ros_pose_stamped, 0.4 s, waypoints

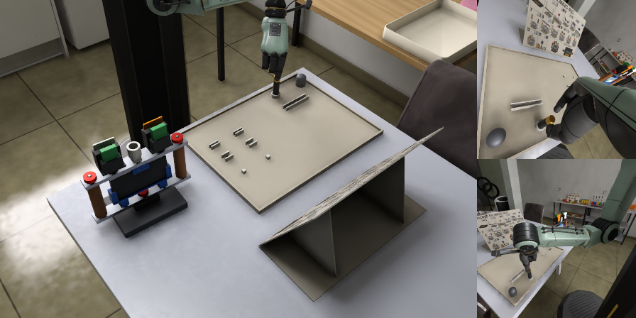R 177 440 868, -5 1 -100, 99 -14 -5, 17, tips 20 30 149, 20 81 150, 8 52 89, -14 48 79. Base. Camera 1455 265 1778, -70 3 -71, 4 100 1
pose: {position: {x: 0.1769, y: 0.4400, z: 0.8685}, orientation: {x: -0.755, y: -0.655, z: 0.017, w: 0.019}}
gripper: {position: 0.0173}
thumb: {thumb_x: 0.0197, thumb_y: 0.0299, thumb_z: 0.1486}
index: {index_x: 0.0204, index_y: 0.0806, index_z: 0.1501}
middle: {middle_x: 0.0082, middle_y: 0.0520, middle_z: 0.0894}
ring: {ring_x: -0.0141, ring_y: 0.0483, ring_z: 0.0795}
base: {forward: 0.0000, left: 0.0000, turn_left: 0.000}

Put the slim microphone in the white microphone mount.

pose: {position: {x: 0.1789, y: 0.4399, z: 0.8465}, orientation: {x: -0.755, y: -0.655, z: 0.017, w: 0.019}}
gripper: {position: 0.0167}
thumb: {thumb_x: 0.0196, thumb_y: 0.0301, thumb_z: 0.1488}
index: {index_x: 0.0204, index_y: 0.0816, index_z: 0.1501}
middle: {middle_x: 0.0082, middle_y: 0.0521, middle_z: 0.0900}
ring: {ring_x: -0.0132, ring_y: 0.0483, ring_z: 0.0795}
base: {forward: -0.0001, left: 0.0000, turn_left: 0.001}
